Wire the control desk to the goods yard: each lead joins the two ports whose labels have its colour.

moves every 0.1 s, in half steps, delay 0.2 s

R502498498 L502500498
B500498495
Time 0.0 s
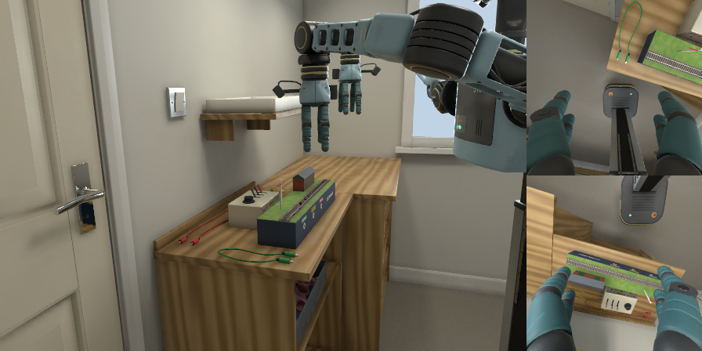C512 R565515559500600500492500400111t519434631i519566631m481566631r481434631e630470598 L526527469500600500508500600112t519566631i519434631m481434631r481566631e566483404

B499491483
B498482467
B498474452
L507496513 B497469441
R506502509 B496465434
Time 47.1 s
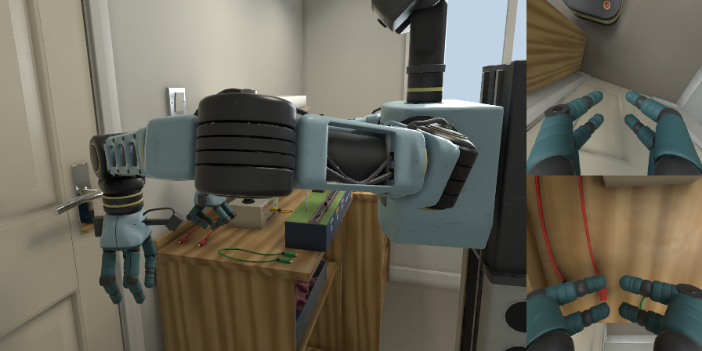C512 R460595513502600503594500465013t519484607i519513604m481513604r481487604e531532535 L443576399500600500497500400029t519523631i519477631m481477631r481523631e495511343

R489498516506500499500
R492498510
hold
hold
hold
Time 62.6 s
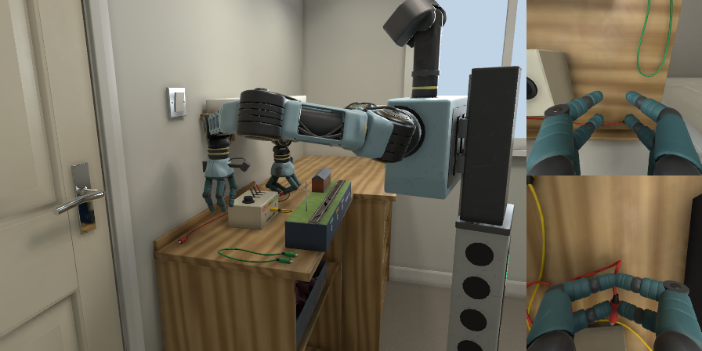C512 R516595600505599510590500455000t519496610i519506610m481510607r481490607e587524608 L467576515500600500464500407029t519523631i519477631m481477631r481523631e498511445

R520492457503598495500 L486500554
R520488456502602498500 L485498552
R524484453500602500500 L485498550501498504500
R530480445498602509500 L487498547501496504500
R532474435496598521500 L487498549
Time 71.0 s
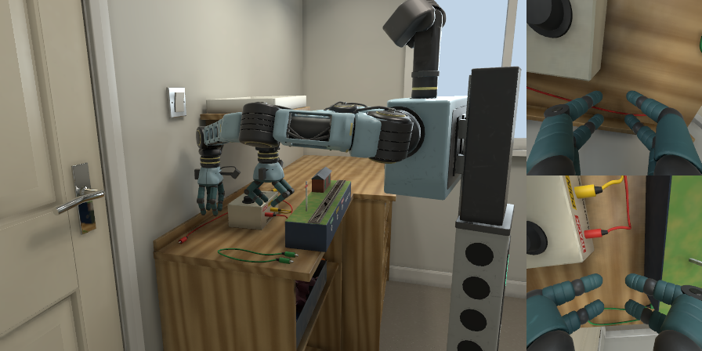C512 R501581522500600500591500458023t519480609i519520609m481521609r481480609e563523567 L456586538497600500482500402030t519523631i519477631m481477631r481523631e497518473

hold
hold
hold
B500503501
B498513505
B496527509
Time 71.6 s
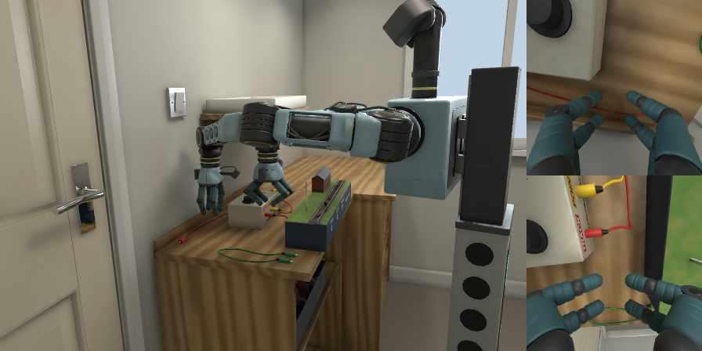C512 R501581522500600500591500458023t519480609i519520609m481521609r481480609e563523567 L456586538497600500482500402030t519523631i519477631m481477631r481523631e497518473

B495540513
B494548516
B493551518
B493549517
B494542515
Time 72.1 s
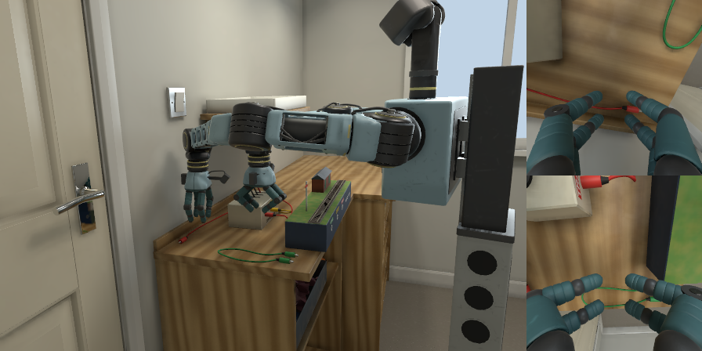C512 R493581504500600499592500462023t519480609i519520609m481521609r481480609e554523550 L448586518497600500486499401030t519523631i519477631m481477631r481523631e491518454

B496532511
B498519507
hold
hold
hold
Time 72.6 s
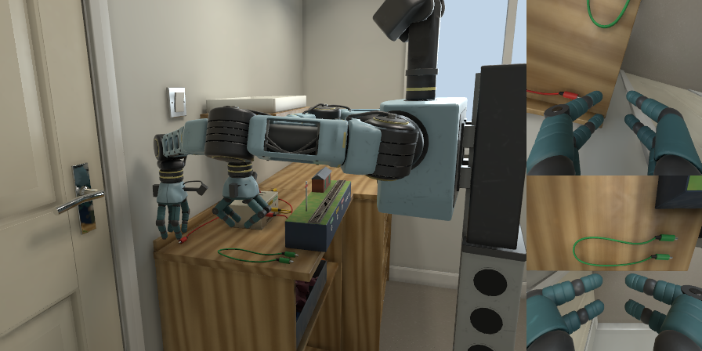C512 R483581479500600500594500466023t519480609i519520609m481521609r481480609e542522530 L438586491497600500491500400030t519523631i519477631m481477631r481523631e484518431

hold
hold
hold
hold
hold
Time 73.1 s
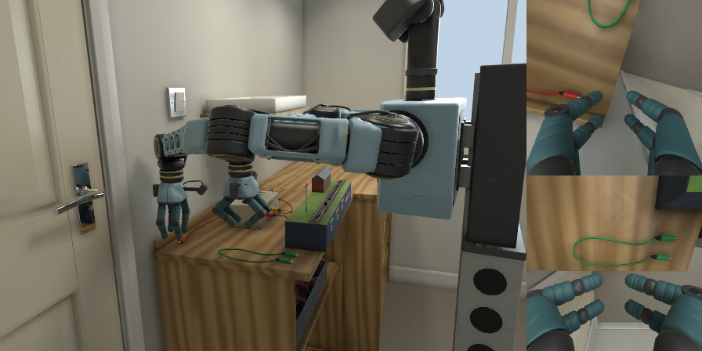C512 R483581479500600500594500466023t519480609i519520609m481521609r481480609e542523529 L438586491497600500491500400030t519523631i519477631m481477631r481523631e484518430

hold
hold
hold
R511502504500484500500
R520506506500464500500
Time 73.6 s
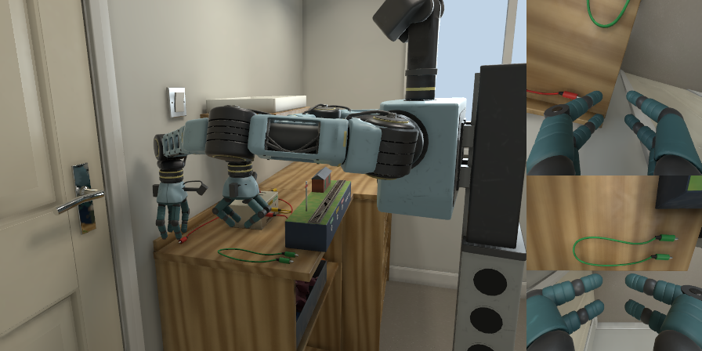C512 R483581479500600500594500466023t519480609i519520609m481521609r481480609e542523529 L438586491497600500491500400030t519523631i519477631m481477631r481523631e484518430

R528512507500440500500
R531516504502424500500
R533520502504412499500
R533520500506404501500
R532522498506400501500
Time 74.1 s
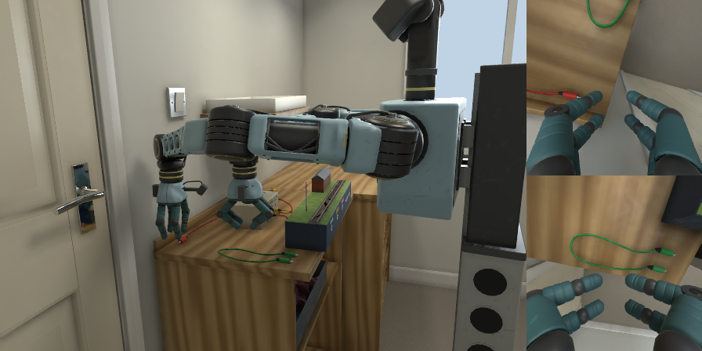C512 R486583480500600500600500492023t519480609i519520609m481521609r481480609e542523533 L438586491497600500491500400030t519523631i519477631m481477631r481523631e484518430

R530522498507398503500
R532522498505398503500
R532522498505400505500
R530520498505408505500
R530522496505420505500
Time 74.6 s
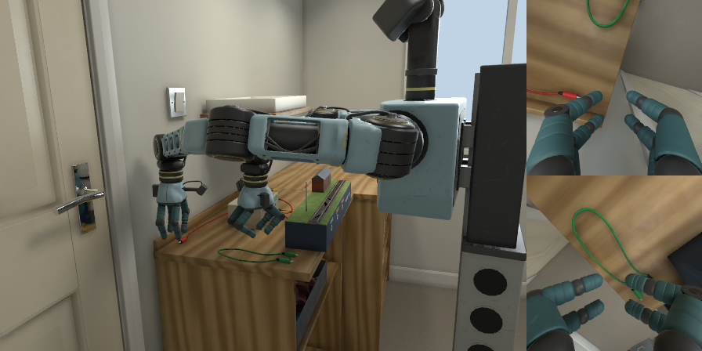C512 R492588480497600503582500557023t519480609i519520609m481521609r481480609e543524536 L438586491497600500491500400030t519523631i519477631m481477631r481523631e484518430

R528522497503438504500
R528524495500458502500
R524522496500476502500
R518518497
R513512495
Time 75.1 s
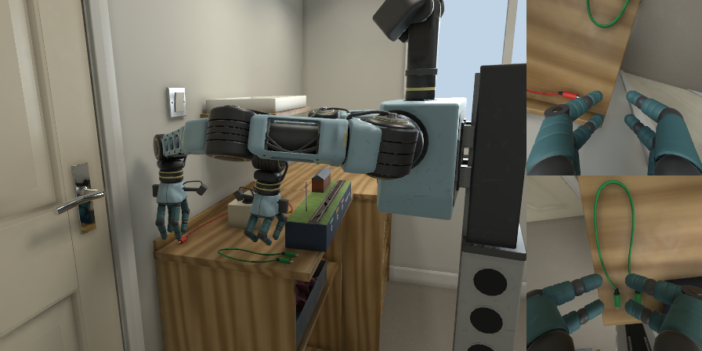C512 R497592479492600503542500591023t519480609i519520609m481521609r481480609e544525540 L438586491497600500491500400030t519523631i519477631m481477631r481523631e484518430

hold
hold
hold
hold
R508512499
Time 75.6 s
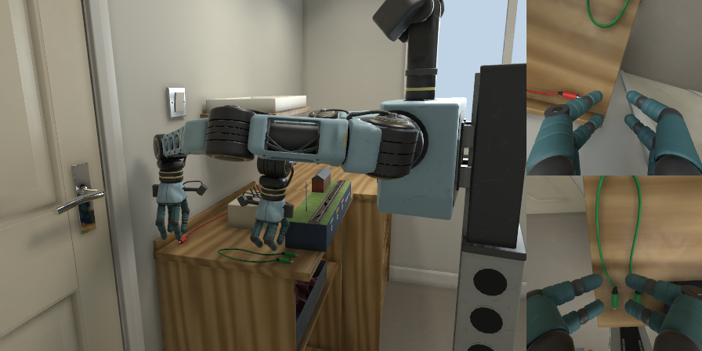C512 R500595478492600503538500593023t519480609i519520609m481521609r481480609e544526541 L438586491497600500491500400030t519523631i519477631m481477631r481523631e484518430

R513526495500502500500
R519536494
R519538494
R516534497
R510528498
R504524501
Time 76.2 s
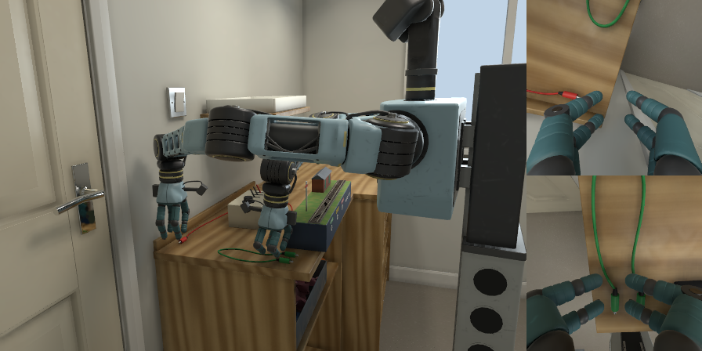C512 R502600477492600503538500592023t519480609i519520609m481521609r481480609e544528540 L438586491497600500491500400030t519523631i519477631m481477631r481523631e484518430

R502520500
hold
hold
Rm500499500
hold
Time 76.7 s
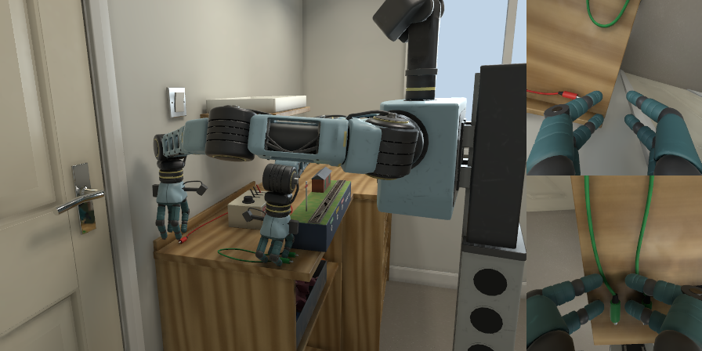C512 R502605477492600503539500592023t519480609i519520609m481521609r481480609e544531539 L438586491497600500491500400030t519523631i519477631m481477631r481523631e484518430

R504502501500500500500m500499501
hold
Rt500505500i500495501m500495501r500504501
hold
R502500502t500505500i500495500m500495501r500504501
Rt500505500i500495500m500495501r500505501
Rt500505499i500495499m500495500r500505500
Rt500505500i500495500m500495500r500505500
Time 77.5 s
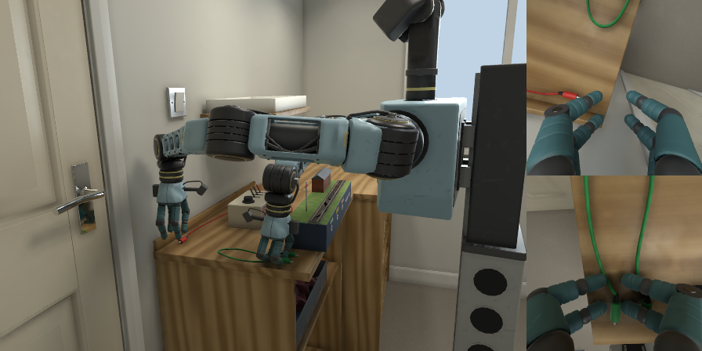C512 R503605477492600503539500592014t519485609i519515610m481515609r481484609e544531540 L438586491497600500491500400030t519523631i519477631m481477631r481523631e484518430

Rt500505500i500495500m500501500r500499500
Rt500505500i500495500m500501500r500499500
Rt500505500i500495500
Rt500505500i500495500
Rt500506499i500495499
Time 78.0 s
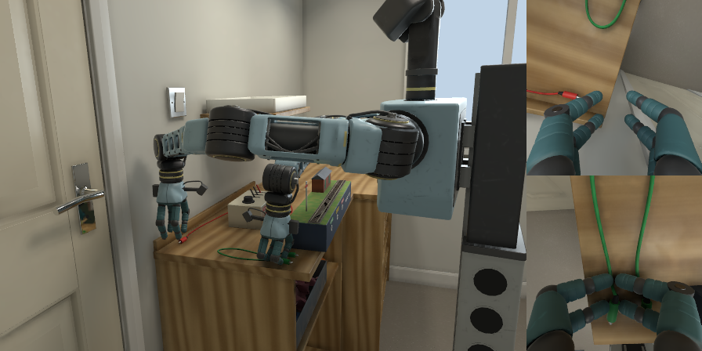C512 R503605477492600503539500592000t519492610i519508609m481513609r481486609e544531540 L438586491497600500491500400030t519523631i519477631m481477631r481523631e484518430

Rt500506499i500494499
Rt500503497i500496497m500497499r500503499
R502502502t500509492i500487488m500488492r500512492
Rt500514485i500479477m500480482r500520482
Rt500518480i500475469m500476474r500524474
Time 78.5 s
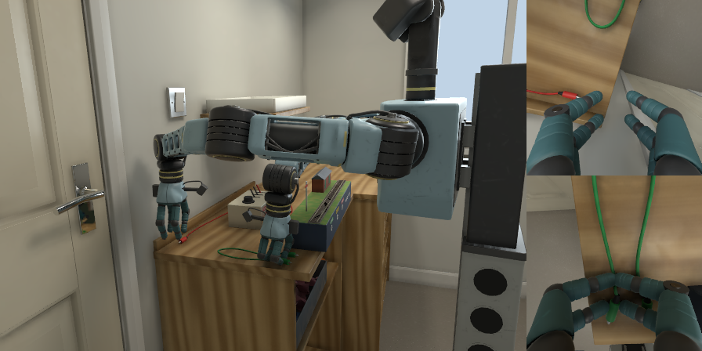C512 R502605477492600503538500592000t519495611i519507611m481513609r481486609e544531540 L438586491497600500491500400030t519523631i519477631m481477631r481523631e484518430

Rm500477476r500523476
hold
Rt500517481
hold
R502498502500502500500
R502486502500504500500 L502498502
R498472502500512500500 L500498502
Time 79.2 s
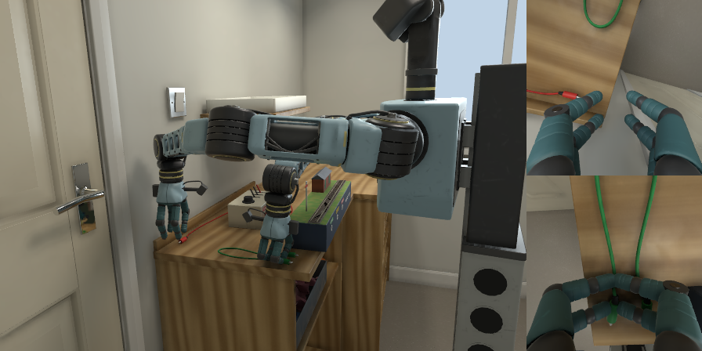C512 R502605477492600503539500592000t519496609i519505610m481510607r481489607e544531540 L438586491497600500491500400030t519523631i519477631m481477631r481523631e484518430

R493456505500528500500 L499498504500500502500
R487448507500550498500 L497498505
R480444512498574498500 L495498505
R474446513498592498500 L496500503500500502500
R470452516498602498500 L498500502
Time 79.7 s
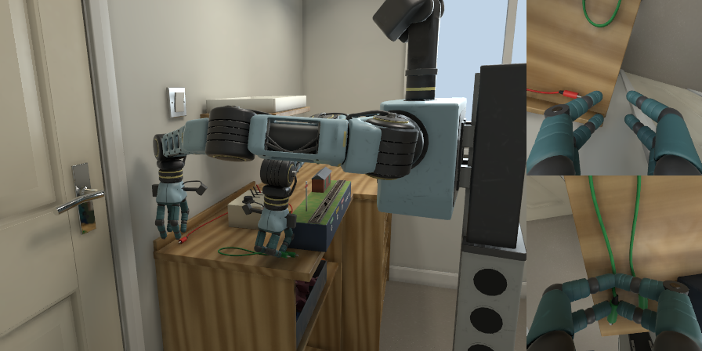C512 R501599478493600504550500586000t519496609i519505610m481510607r481489607e544528540 L437586492497600500491500400030t519523631i519477631m481477631r481523631e485518431

R468458516498606498500 L498500502
R466462516498608498500 L498498502500500502500
R468466514498610498500
R468470516498610500500 L501498504
R468474516498610500500
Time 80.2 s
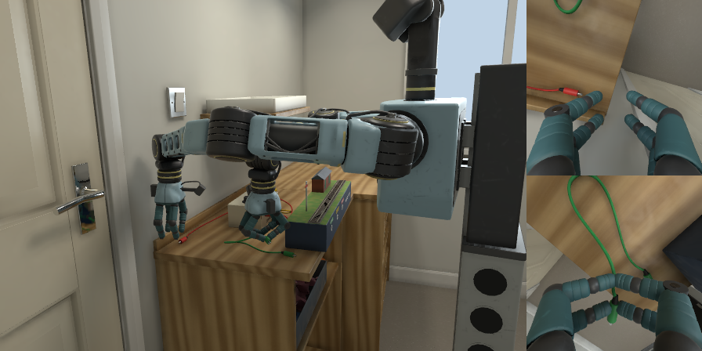C512 R495590481498600505594500535000t519496609i519505610m481510607r481489607e543525538 L436586492496600500491500400030t519523631i519477631m481477631r481523631e485518432

R468476516498608500500 L500498502500502502500
R470478516498604500500
R476482515498592502500
R482486512500574502500 L502498502
R489490508500548502500
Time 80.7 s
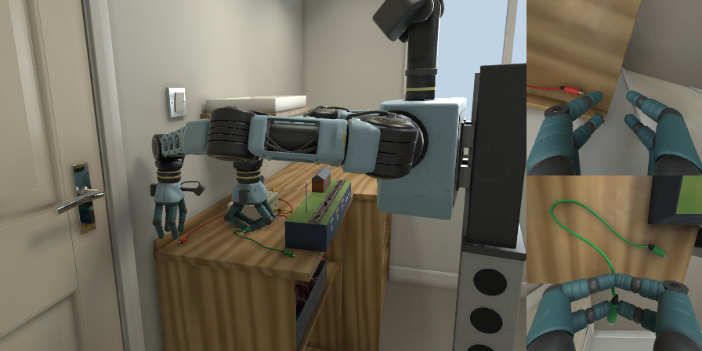C512 R488585484502600503592499461000t519496609i519505610m481510607r481489607e543524534 L435586493495600500490500400030t519523631i519477631m481477631r481523631e485518433

hold
hold
hold
hold
hold
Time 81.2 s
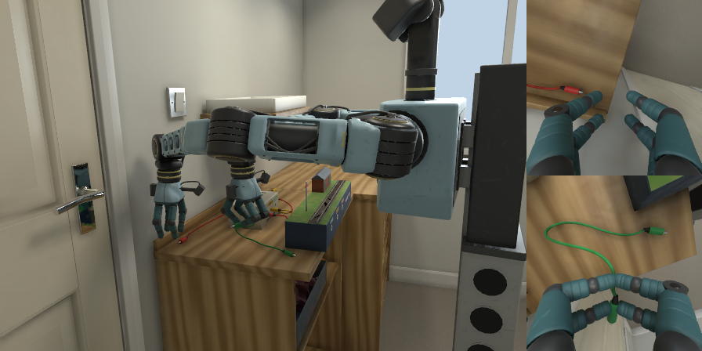C512 R485583485503600503574500433000t519496609i519505610m481510607r481489607e542523533 L435586493495600501490500401030t519523631i519477631m481477631r481523631e485518433

B500496498
B501485493
B503469486
R506498509498502500500 B504455480
B504448477
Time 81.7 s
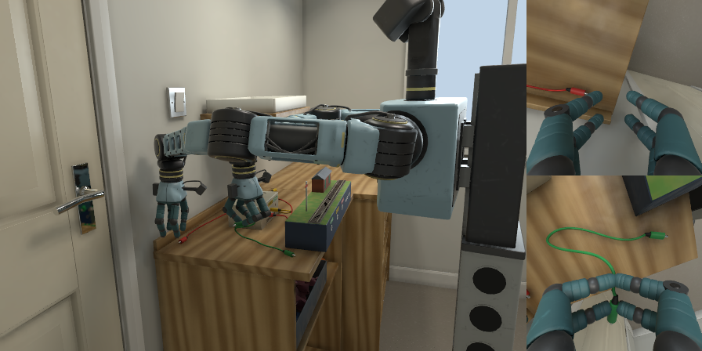C512 R486583487503600503573500432000t519496609i519505610m481510607r481489607e544523536 L436586496495600501489501401030t519523631i519477631m481477631r481523631e486518436

B503447477
B503453479
B503464483
B502479490
hold
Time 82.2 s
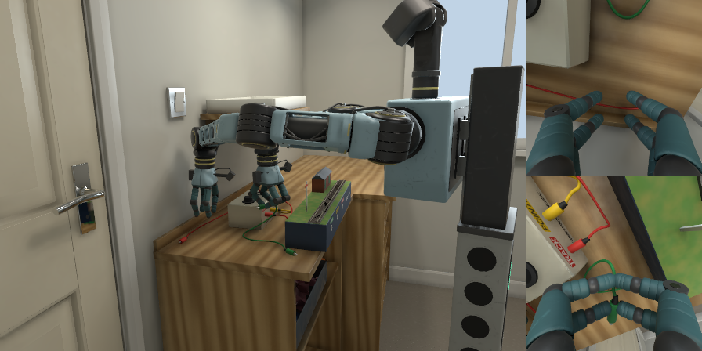C512 R502583524503600502566499425000t519496609i519505610m481510607r481489607e562523563 L453586536495600501480500402030t519523631i519477631m481477631r481523631e495518468

hold
hold
hold
hold
hold
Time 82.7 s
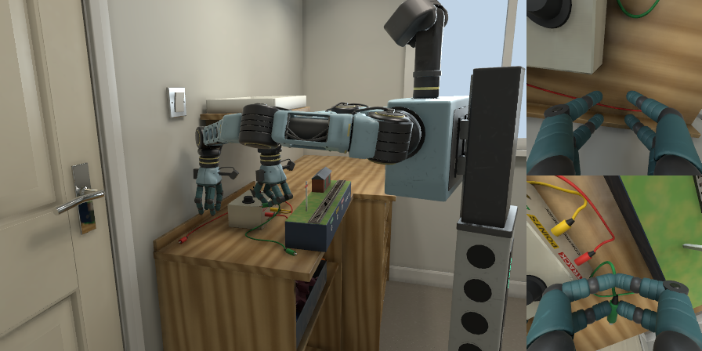C512 R503583526503600502566500425000t519496609i519505610m481510607r481489607e566523569 L454586539495600501479500402030t519523631i519477631m481477631r481523631e498518475

hold
hold
hold
hold
hold
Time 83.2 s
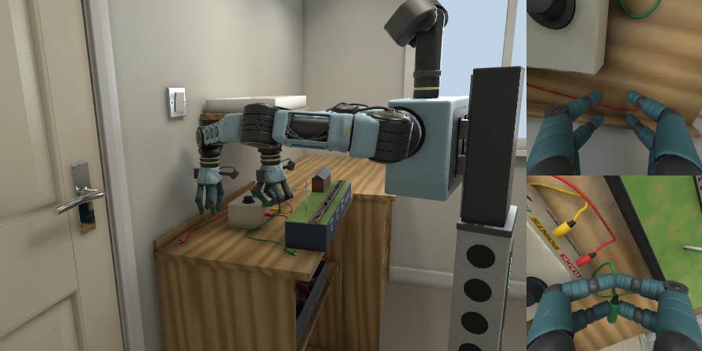C512 R504583527503600502566500424000t519496609i519505610m481510607r481489607e566523569 L455586540495600501479500402030t519523631i519477631m481477631r481523631e498518475

hold
hold
R508500500498518502500
R515502503497538505500
R524504508495562507500 L504498501
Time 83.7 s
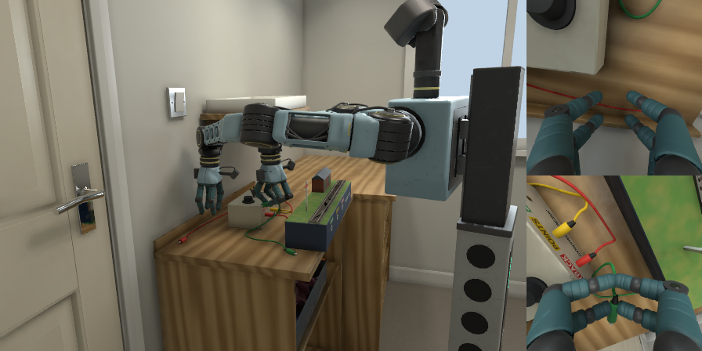C512 R504583527503600502565500424000t519496609i519505610m481510607r481489607e566523569 L455586540495600501479500402030t519523631i519477631m481477631r481523631e498518475

R529506511496578509500
R530510521496590513500 L505500503
R531512533496598513500 L507500505500502500500
R533514555498596513500 L508502509500504498500
R537516577500590508500 L510504510
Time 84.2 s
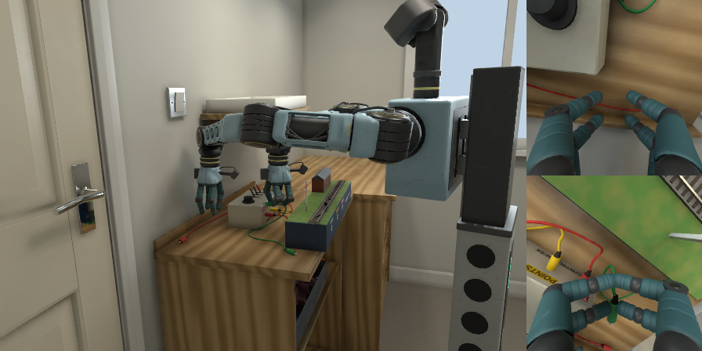C512 R508585529497600500524501403000t519496609i519505610m481510607r481489607e568523576 L455586540495600501479500402030t519523631i519477631m481477631r481523631e498519475

R541514596501570504500 L513506514500506498500
R544510606500550500500 L515508517500506498500
R545508610499530496500 L519510525500508498500
R544510606497516493500 L521514535499510496500
R539518588495508485500 L524516542499512496500
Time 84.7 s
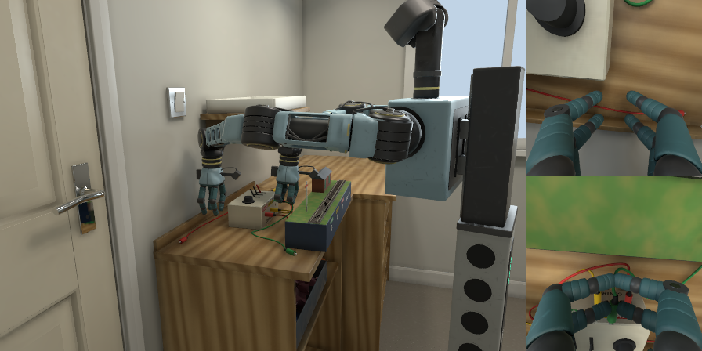C512 R515588546492600502473500404000t519496609i519505610m481510607r481489607e576522591 L457588543497600501476500403030t519523631i519477631m481477631r481523631e498520477

R535526567494504479500 L525516544499512496500
R526530540494502479500 L521514537
R518530521494500481500 L517510525500506498500
R509526506 L511506514
R503522504499500492500 L510502508
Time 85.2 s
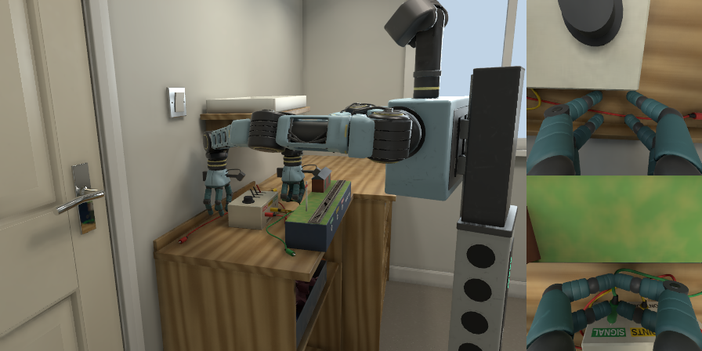C512 R522592560503600499467500405000t519496609i519505610m481510607r481489607e584525601 L461591551499600500469500405030t519523631i519477631m481477631r481523631e502523486

R498516502 L505500503500502500500
R498510502500500498500
R500506500
hold
hold
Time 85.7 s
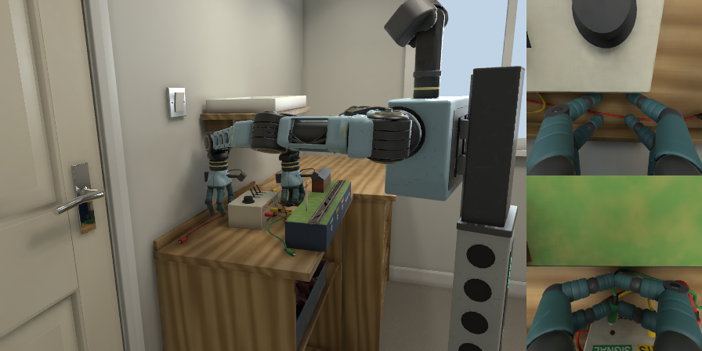C512 R522596561508600497467500405000t519496609i519505610m481510607r481489607e583527600 L462592553500600500467500405030t519523631i519477631m481477631r481523631e503524489

hold
hold
hold
R500498498
hold
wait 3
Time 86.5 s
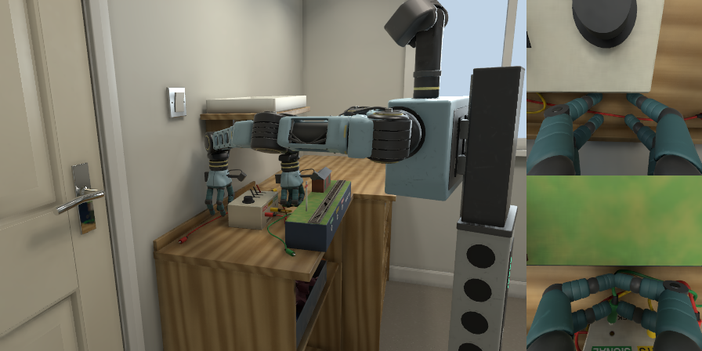C512 R522596561508600497468500405000t519496609i519505610m481510607r481489607e583527600 L462592553500600500467500405030t519523631i519477631m481477631r481523631e503524489

R499500504500490500500 L510498512507500497500
R495502507500484500500 L516498530517500495500
R495502507500484500500 L520498541523500492500
R497500505 L521498547527500491500
L521498549529500491500
L521498549529498491500
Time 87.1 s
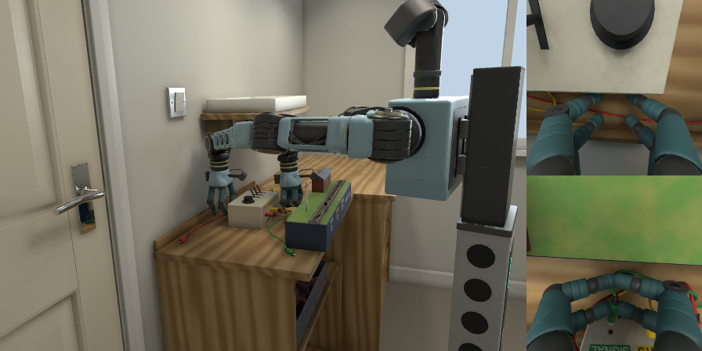C512 R521596562508600498474500404000t519496609i519505610m481510607r481489607e583528599 L463592557502600507467507406030t519523631i519477631m481477631r481523631e503525489

L523498549529498491500
L523498549529500491500
L521498549529500491500
R502500500500498500500 L521498549529500491500
R499500504500490502500 L521500549529500491500
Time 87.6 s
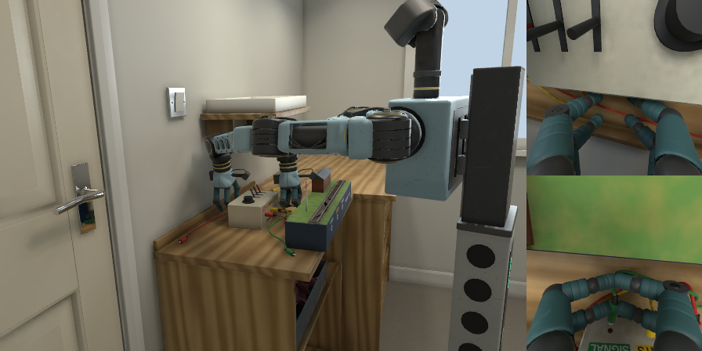C512 R520596562508600498475500403000t519496609i519505610m481510607r481489607e582528599 L467592567509596526469527409030t519523631i519477631m481477631r481523631e503527489

R493500507500484502500 L523498545527500491500
R490500510500484502500 L520500531519500494500
R485500509 L517498515
R485498507 L513498504
R483498505 L512498498
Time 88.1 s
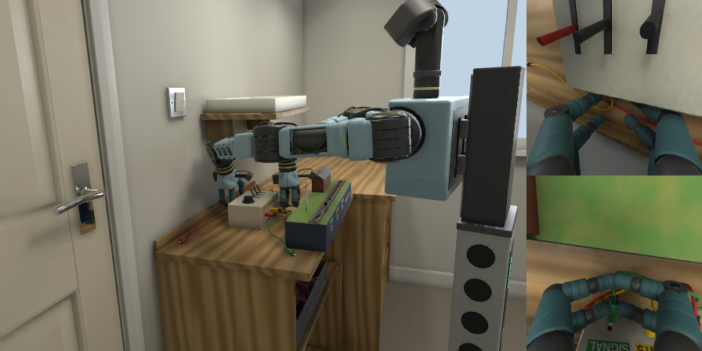C512 R520597563508600498480500402000t519496609i519505610m481510607r481489607e582528599 L471591577515590541471544415030t519523631i519477631m481477631r481523631e504531489

R485498505 L509498496
R485498505 L509498494
R485498505 L509500496
R486498503 Lt499499500
hold
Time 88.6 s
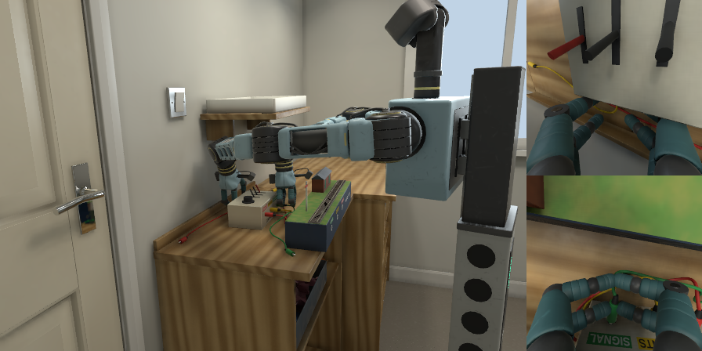C512 R516597565508600498483500401000t519496609i519505610m481510607r481489607e581528597 L473591578515588544471547416030t519524631i519477631m481477631r481523631e503531488

R494498501 L512500498
hold
Lt500500501
Li500500501
hold
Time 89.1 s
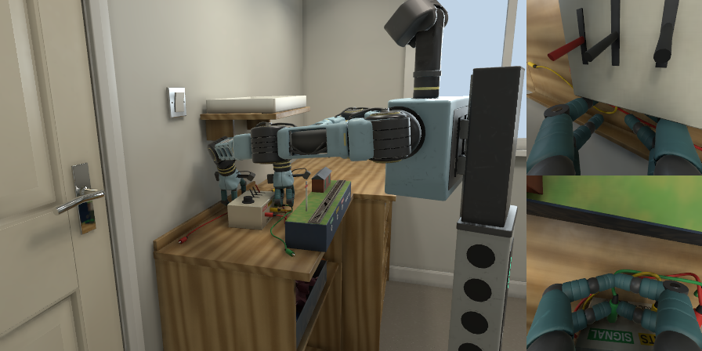C512 R515597565508600499484500401000t519496609i519505610m481510607r481489607e580528597 L473591577515588544472547416030t518523631i519477631m481477631r481523631e502531487

R498498500 L508500500t501499500
R500498500 L506500501i500501500
R502498500 L500500502
R504498499 L495500505
L491500506t500499499
hold
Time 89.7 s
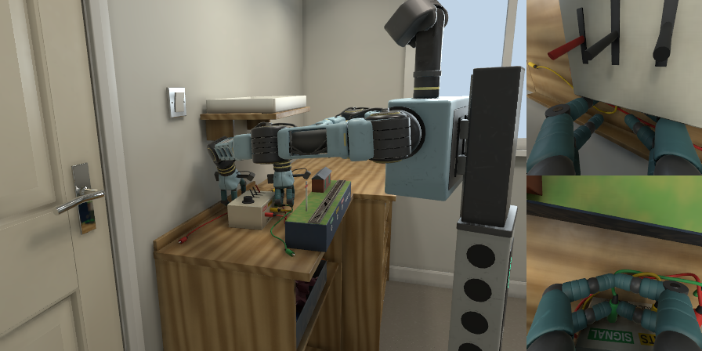C512 R515596565507600499484500401000t519496609i519505610m481510607r481489607e580528597 L473591577516588544471547416031t519523632i519477632m481477631r481523631e503531488

hold
Lt500501500
hold
hold
Rt500515484i500478474m500480480r500520480 L500498488494500501500
Rt500504492i500490487m500490491r500511490 L496496476489500504500
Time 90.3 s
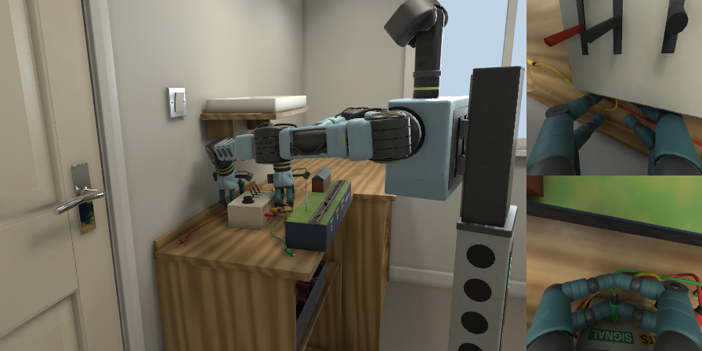C512 R515596565508600499484500401000t519496609i519505610m481510607r481489607e580528597 L471592578515588544471547416030t519523631i519477631m481477631r481523631e504531490

Rt500490499i500507497m500504500r500497500 L489496461481500508500
Rt500485500i500515500m500510502r500491502 L483496450473500509500
Rt500486502i500515502m500511502r500490502 L478498439467500510500
Rt500492501 L475498431462500513500
Rm500503501r500497501 L474498426460500514500
